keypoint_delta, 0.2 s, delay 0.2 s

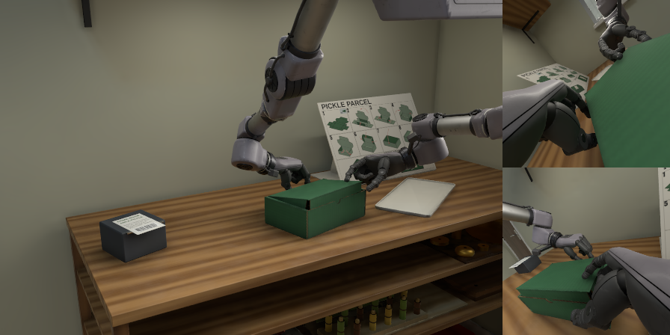R 287 426 1331, -65 55 -52, -65 -6 76, 35, tips 15 13 124, 24 83 126, 5 43 74, -11 40 66, -27 38 59. L 130 469 1415, 34 91 25, -74 42 -53, 14, tips 15 -26 125, 22 -67 126, 5 -43 74, -11 -40 66, -27 -37 60. Base. Camera 525, -1 27 96, 100 3 0

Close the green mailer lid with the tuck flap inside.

R498515503508495491513506484t500500500i499494499m500500500r500500500l500500500 L500500500t500500500i500500500m500500500r500500500l500500500 B500500500
